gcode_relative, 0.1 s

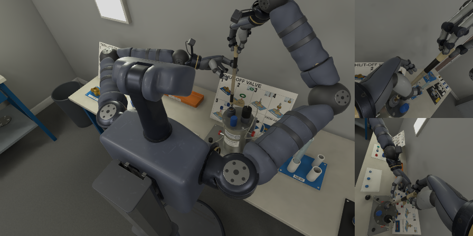R 486 -51 610, 0 0 -100, 54 84 0, 11, tips 16 39 124, 24 64 125, 6 65 125, -10 43 56, -22 42 51. L 493 -29 487, -26 -90 -34, -96 28 0, 46, tips 15 -16 124, 24 -77 125, 7 -77 125, -10 -40 66, -22 -39 60. Base. Camera -184 -274 1034, 51 43 -75, 53 -84 -12

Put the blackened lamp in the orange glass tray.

T1 G91 G1 X0.0 Y0.0 Z0.0 A0.0 B0.0 C0.0 S0.0
T2 G91 G1 X-0.3 Y-4.7 Z-0.7 A0.2 B0.2 C0.3 S38.5
T2 M100 (thumb) 0.0 -1.5 0.0
T2 M100 (index) 0.0 1.9 0.0
T2 M100 (middle) 0.0 1.9 0.0
